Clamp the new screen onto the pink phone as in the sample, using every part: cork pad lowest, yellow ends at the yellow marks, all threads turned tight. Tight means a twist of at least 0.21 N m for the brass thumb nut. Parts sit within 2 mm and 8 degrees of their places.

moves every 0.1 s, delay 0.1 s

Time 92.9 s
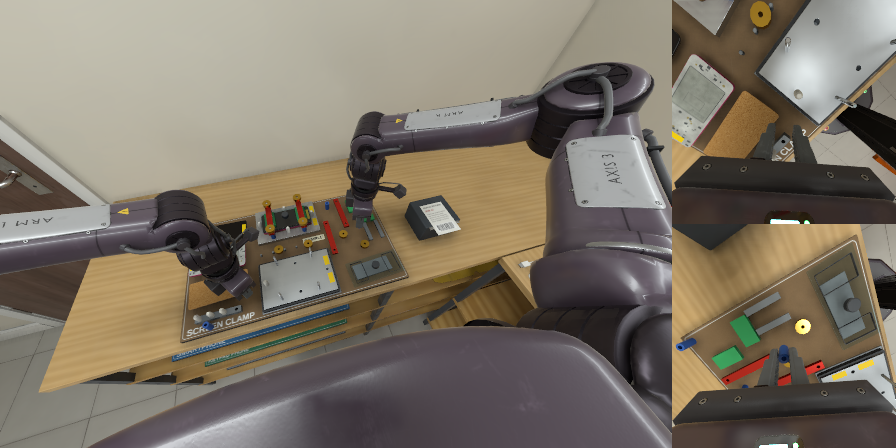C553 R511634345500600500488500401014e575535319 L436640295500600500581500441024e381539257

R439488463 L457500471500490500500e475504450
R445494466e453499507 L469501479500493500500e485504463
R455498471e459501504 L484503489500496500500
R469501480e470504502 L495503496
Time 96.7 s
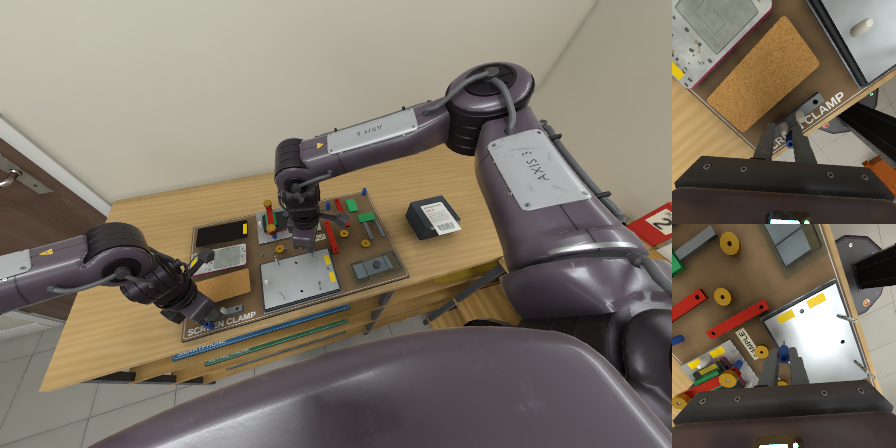C553 R483637328500600500488500401014e551538323 L422645286500600500588500452024e374543242

R500501498 L501501499
R502503499 L501501499
R502504500
R502504500 L501501499
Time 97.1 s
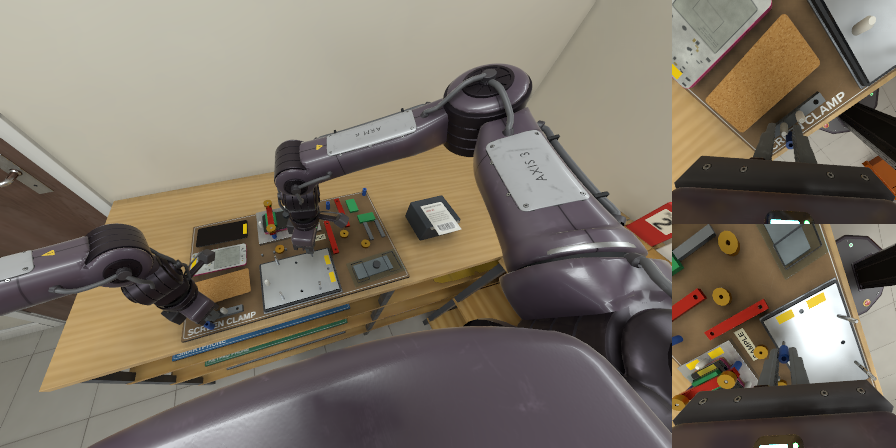C553 R483638328500600500488500401014e550539323 L422646286500600500588500452024e374543242

R501505499
R501505499 L501501500
R501505499
R501504499 L502500499
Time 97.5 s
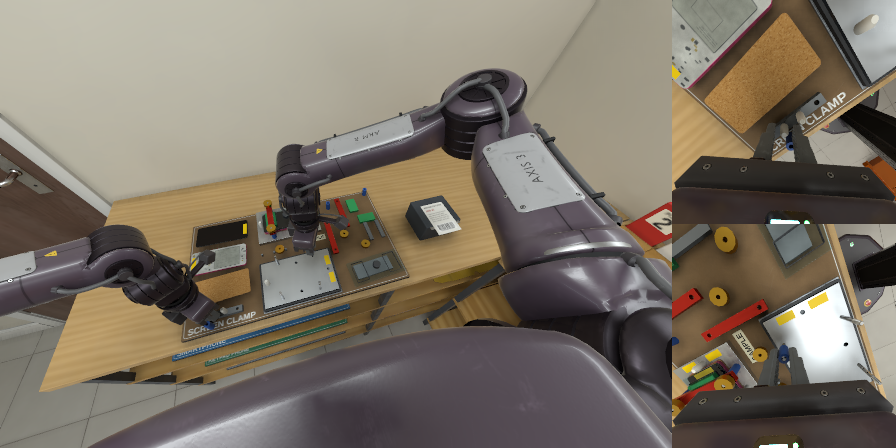C553 R483640328500600500488500401014e550540324 L422647286500600500588500452024e374544242

R501504499 L502501499
R502504499 L501501499
R502505500
R501505500 L501501499
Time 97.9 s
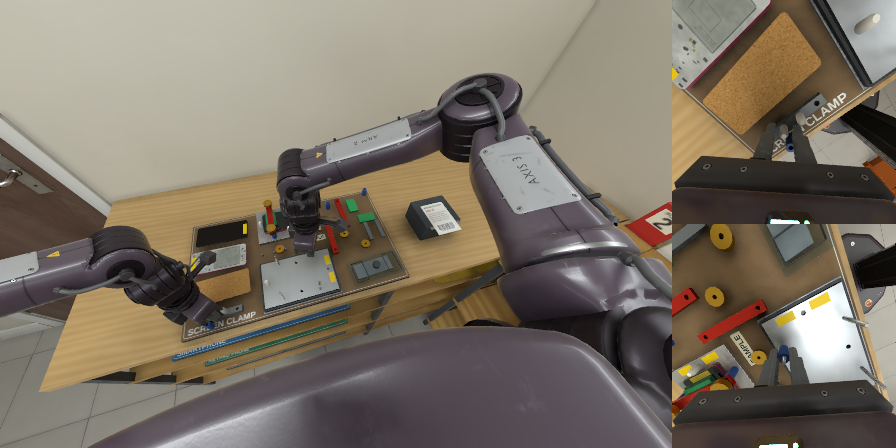C553 R483643328500600500488500401014e550542324 L422648286500600500588500452024e374544242

R501504499
R501504499 L501501499
R501503499
hold
